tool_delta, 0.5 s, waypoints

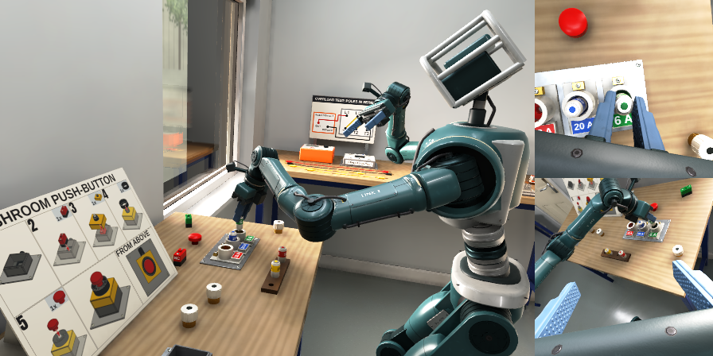R 293 150 1239, -68 56 -47, -35 32 88, 110. L -58 420 1130, -31 93 21, 55 0 84, 20. Base. Camera 506, 1 25 97, 100 -6 0

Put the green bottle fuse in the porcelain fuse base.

R500500500 L490500526500500500491 B500500500
